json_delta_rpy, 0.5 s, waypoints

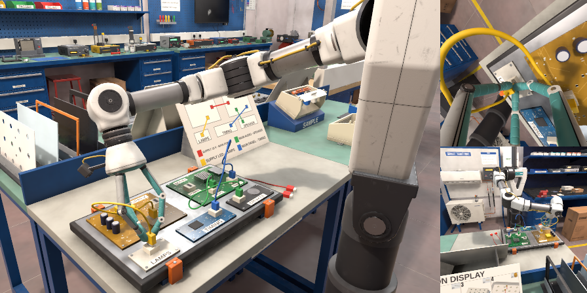R 427 94 929, -40 15 -90, 13 -97 -22, 3, tips 0 -9 198, 3 2 196, -7 8 198. Base. Camera 35 580 1377, 39 -84 -37, -90 -43 2

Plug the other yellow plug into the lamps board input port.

{"arm": {"position": {"x": -4.6, "y": 1.0, "z": -5.7}, "rotation": {"roll": -1.0, "pitch": -1.3, "yaw": 0.0}, "grip": 0.14, "thumb": {"thumb_x": 0.0, "thumb_y": 21.2, "thumb_z": -8.5}, "index": {"index_x": -22.8, "index_y": -13.5, "index_z": -11.8}, "middle": {"middle_x": 25.6, "middle_y": -19.1, "middle_z": -13.8}}, "base": {"forward": 0.0, "left": 0.1, "turn_left": 0.0}}
